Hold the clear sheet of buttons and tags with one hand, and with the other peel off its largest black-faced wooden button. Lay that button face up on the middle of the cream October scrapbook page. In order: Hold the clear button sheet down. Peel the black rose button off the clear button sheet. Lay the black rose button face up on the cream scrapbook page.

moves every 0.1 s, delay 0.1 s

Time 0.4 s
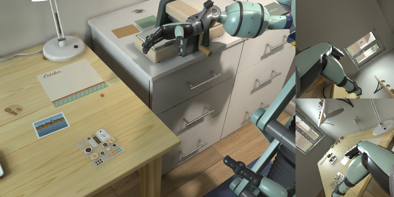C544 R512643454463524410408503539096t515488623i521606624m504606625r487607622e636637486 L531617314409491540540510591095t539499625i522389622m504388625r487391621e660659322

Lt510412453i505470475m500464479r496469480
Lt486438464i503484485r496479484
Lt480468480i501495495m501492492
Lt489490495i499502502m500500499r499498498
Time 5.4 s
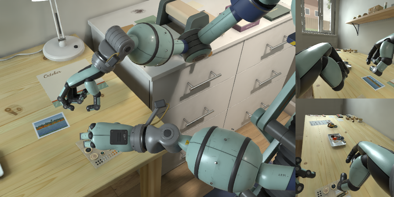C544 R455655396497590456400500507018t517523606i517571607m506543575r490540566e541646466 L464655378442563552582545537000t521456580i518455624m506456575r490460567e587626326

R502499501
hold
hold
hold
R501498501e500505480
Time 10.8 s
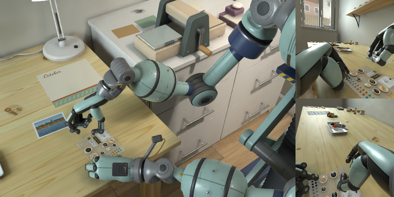C544 R455680397497590456400500507018t517523606i517571607m506543575r490540566e547678447 L463687378442563552582545536000t521456580i518455624m506456575r490460567e587654332

hold
hold
R501500500 Li499498501
R502502495 L502500500i499497501
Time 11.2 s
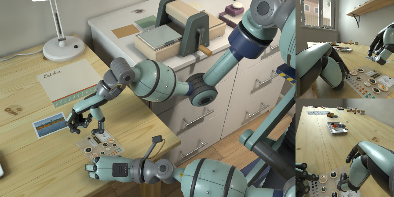C544 R455680397497590456400500507018t517523606i517571607m506543575r490540566e547678447 L463688378442563553582545536000t521456580i518454624m506456575r490460567e587654333

R502505490 L502501499
R503509486 Li499497501
R503511485500501501500 L501502499
R502509488
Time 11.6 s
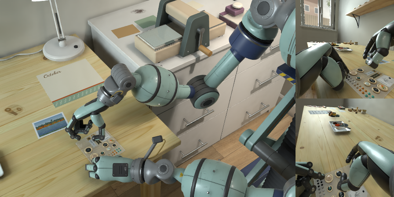C544 R456683392497590456400500508018t517523606i517571607m506543575r490540566e548679445 L463688378442562553582545536000t521456580i517453624m506456575r490460567e587654333

R502507493 Li499498501
R501504497
R500503499 L502503499
hold
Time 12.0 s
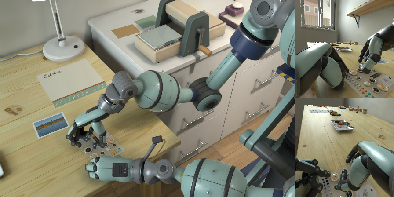C544 R456686389496590456400499508018t517523606i517571607m506543575r490540566e550680443 L463688378442562553582545536000t521456580i517452625m506456575r490460567e587655333

R501501501
Li500499500
R500501501
hold
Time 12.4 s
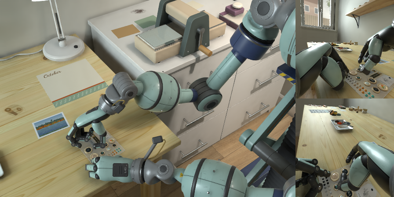C544 R457686389496590456400499508018t517523606i517571607m506543575r490540566e550680443 L463688378442562553582545536000t521456580i517452625m506456575r490460567e587655333

Li499498501
hold
hold
L501503499i500500499
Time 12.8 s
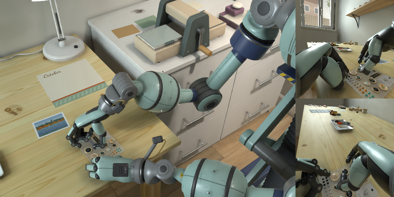C544 R456686389496590456400499508018t517523606i517571607m506543575r490540566e550680443 L463688378442562553582545536000t521456580i517450625m506456575r490460567e587655333

R500501500 Li500501500
R501503500 Li499498500
Li500502500
R500501501
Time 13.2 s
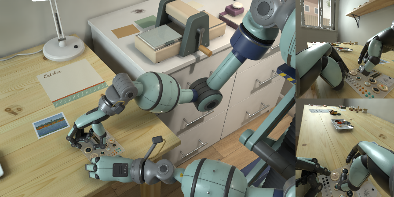C544 R457687388496590457400499508018t517523606i517571607m506543575r490540566e551680443 L463688378442562553582545536000t521456580i517450625m506456575r490460567e587655333

hold
R500501501 Li500502499
Li500502499
Li500503499
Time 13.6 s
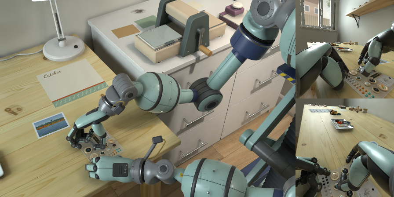C544 R456688389496590456400499508018t517523606i517571607m506543575r490540566e551680443 L463688378442562553582545536000t521456580i517451625m506456575r490460567e587655333

hold
Li500501500
Li500503499
R501501500
R501502500
